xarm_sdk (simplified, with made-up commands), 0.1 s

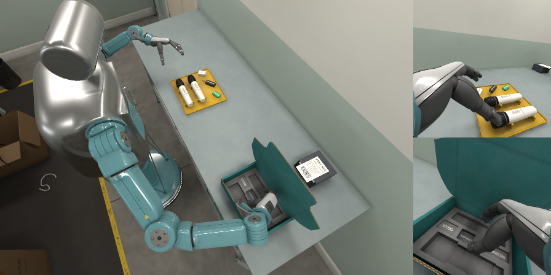R 480 -522 87, 0 40 -92, 100 6 2, 66, tips 16 6 124, 21 87 126, 4 88 125. L 418 295 165, 16 -75 -64, -98 -7 -16, 96, tips 15 12 123, 21 -106 124, 4 -106 125. Base. Camera 244 -614 939, 16 44 -88, 91 -40 -3
right.set_servo_cartesian([480.5, -522.1, 87.3, 178.7, -23.7, 93.8])
right.set_gripper_position(588)
right.move_thumb(15.5, 6.3, 124.5)
right.move_index(21.4, 87.1, 125.7)
right.move_middle(3.7, 88.2, 125.3)
left.set_servo_cartesian([417.9, 295.1, 164.8, -165.8, -48.9, -96.8])
left.set_gripper_position(850)
left.move_thumb(15.2, 11.9, 123.1)
left.move_index(21.2, -105.6, 124.3)
left.move_middle(4.1, -106.2, 125.3)
base.move(0.0, 0.0, 0.0)

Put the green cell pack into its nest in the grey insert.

right.set_servo_cartesian([480.5, -522.0, 111.4, 178.7, -23.8, 93.9])
right.set_gripper_position(584)
right.move_thumb(15.7, 5.5, 124.5)
right.move_index(21.4, 87.3, 125.7)
right.move_middle(3.8, 87.9, 125.3)
left.set_servo_cartesian([417.8, 295.0, 164.7, -165.8, -48.8, -96.7])
